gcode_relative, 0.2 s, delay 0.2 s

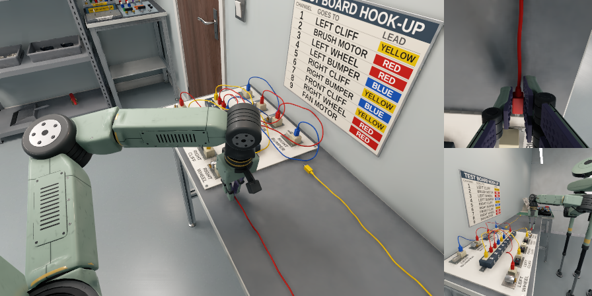R 634 153 44, 5 20 -98, -98 21 0, 12. Base. Camera 337 -190 593, 46 59 -66, 77 -64 -4

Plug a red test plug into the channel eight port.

G91 G1 X9.9 Y4.4 Z49.8 A-3.6 B0.4 C7.7 S0.0
